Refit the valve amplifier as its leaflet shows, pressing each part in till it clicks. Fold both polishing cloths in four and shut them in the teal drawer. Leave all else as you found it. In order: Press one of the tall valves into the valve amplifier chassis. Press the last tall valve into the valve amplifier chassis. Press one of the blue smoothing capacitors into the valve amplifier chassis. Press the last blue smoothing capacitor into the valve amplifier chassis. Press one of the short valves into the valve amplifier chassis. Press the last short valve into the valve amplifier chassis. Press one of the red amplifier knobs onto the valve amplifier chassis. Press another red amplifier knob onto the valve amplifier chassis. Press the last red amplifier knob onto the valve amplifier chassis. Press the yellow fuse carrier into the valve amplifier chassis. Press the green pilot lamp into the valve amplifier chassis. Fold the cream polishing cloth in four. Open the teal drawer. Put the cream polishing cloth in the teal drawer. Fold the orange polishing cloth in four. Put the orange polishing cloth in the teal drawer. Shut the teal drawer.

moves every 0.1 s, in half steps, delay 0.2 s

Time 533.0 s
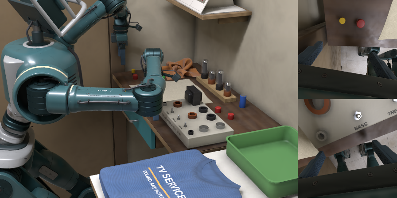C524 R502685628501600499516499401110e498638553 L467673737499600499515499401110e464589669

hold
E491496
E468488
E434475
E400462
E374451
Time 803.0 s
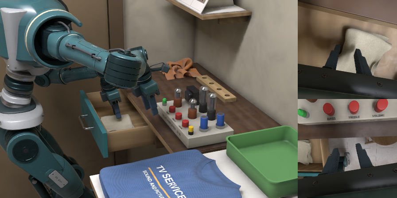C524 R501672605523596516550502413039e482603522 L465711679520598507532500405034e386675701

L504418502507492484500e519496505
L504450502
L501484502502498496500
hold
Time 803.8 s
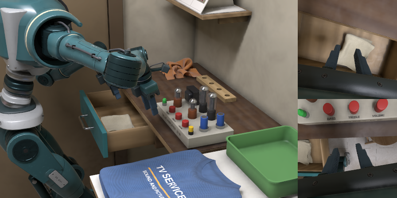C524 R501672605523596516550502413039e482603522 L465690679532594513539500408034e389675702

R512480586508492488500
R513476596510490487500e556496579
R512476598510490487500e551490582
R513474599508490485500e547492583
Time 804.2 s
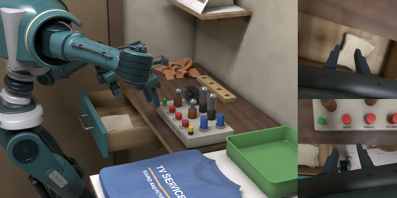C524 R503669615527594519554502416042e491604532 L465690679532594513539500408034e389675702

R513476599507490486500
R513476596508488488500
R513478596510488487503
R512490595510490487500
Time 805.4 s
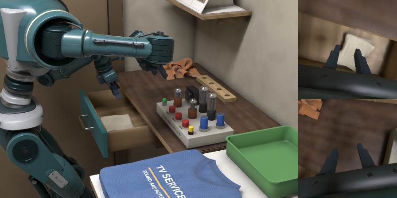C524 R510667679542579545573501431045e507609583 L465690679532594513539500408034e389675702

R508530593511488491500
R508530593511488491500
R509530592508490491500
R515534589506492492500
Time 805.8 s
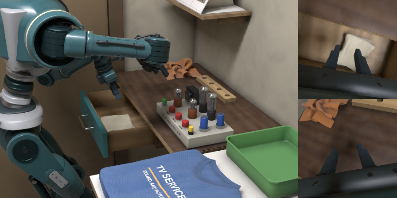C524 R512672696542574553578501437045e504615597 L465690679532594513539500408034e389675702

R521536587506492495500
R525540586506494498500
R527540582505496496500
R523532564503496497500
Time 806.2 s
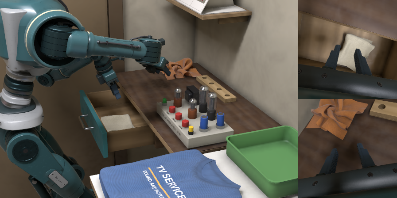C524 R515679718542568560582500443045e497621613 L465690679532594513539500408034e389675702

R519524547
R514512522502498499500
R505506506
hold
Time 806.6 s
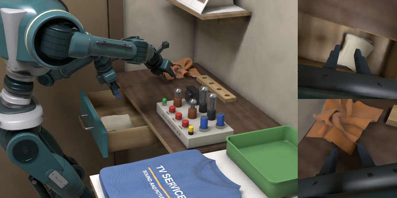C524 R519686733541566563584500445045e485625628 L465690679532594513539500408034e389675702

hold
R505502506
R509506514500502500496
R511510519
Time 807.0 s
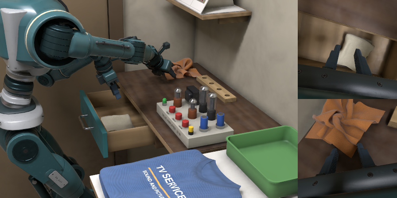C524 R520686734541566563584500446045e484626629 L465690679532594513539500408034e389675702

R512514521
R512516514
R505516506
R501512502
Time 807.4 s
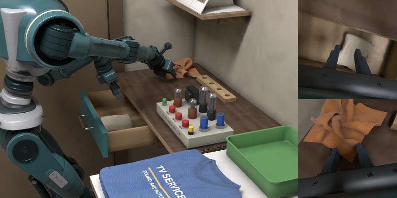C524 R522688737541566563584500445041e477627635 L465690679532594513539500408034e389675702

hold
hold
hold
R500506497498500501494
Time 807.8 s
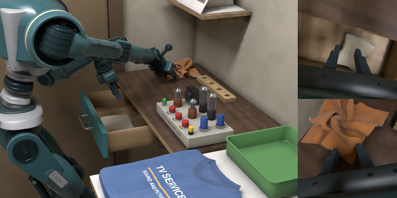C524 R523690738542565563584500445041e471629639 L465690679532594513539500408034e389675702

hold
hold
hold
R499506498500500500494
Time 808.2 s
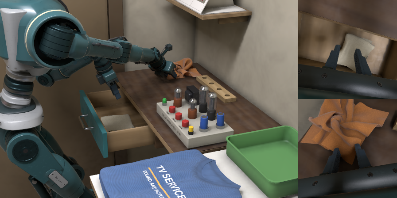C524 R523690738542565563584500445035e471629639 L465690679532594513539500408034e389675702

hold
hold
hold
R499506498498500501494
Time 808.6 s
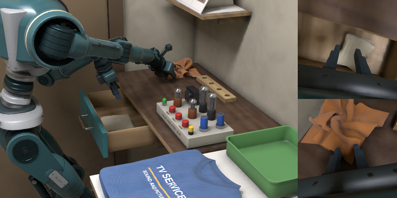C524 R523690738542565564584500445029e471629639 L465690679532594513539500408034e389675702

hold
hold
hold
R500506497498500501494
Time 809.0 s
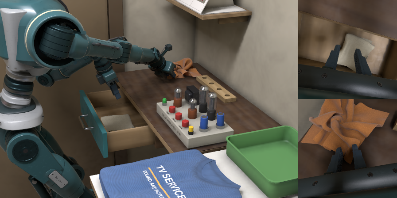C524 R523690738542565564584499445023e471629639 L465690679532594513539500408034e389675702

hold
hold
hold
R497506497498500501494
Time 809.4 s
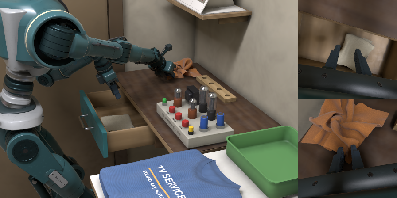C524 R523690738542565564584499446018e471629639 L465690679532594513539500408034e389675702

hold
hold
R500506497
R500506497498500501496
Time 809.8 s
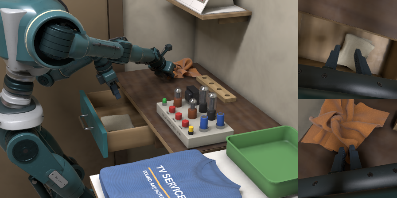C524 R523690738541565564584500446012e472629638 L465690679532594513539500408034e389675702

hold
hold
hold
R499506498498502501495
hold
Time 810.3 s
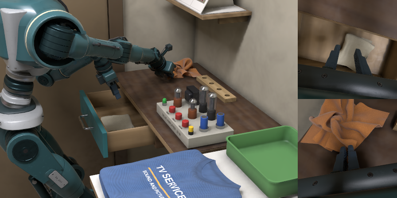C524 R523690738541565564584500446006e471629639 L465690679532594513539500408034e389675702

hold
hold
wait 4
R494490500500498500500
R489484491e558470467
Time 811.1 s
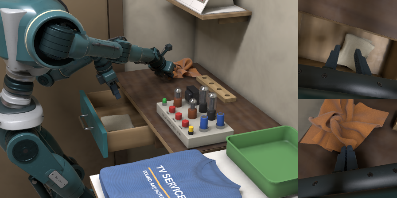C524 R523690738542565563584500445002e471629639 L465690679532594513539500408034e389675702

R484482474498500501500e573454457
R477486460497502503500
R470486458498504504500
R468488456498506504500
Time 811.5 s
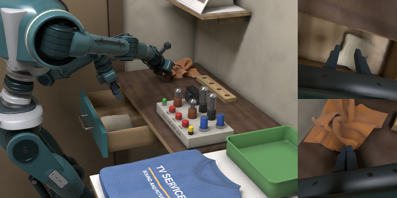C524 R521687736542565563584499445002e480624634 L465690679532594513539500408034e389675702

R465490456497506503500
R467492457497504503500
R468492456497504503500
R471494454495506504500
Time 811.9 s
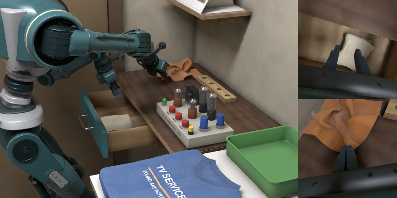C524 R515685728543567561582500443002e490618624 L465690679532594513539500408034e389675702

R477496451495506504500
R483498449497506503500
R489500447497508503500e520482470
R491500445497510503500e516480476
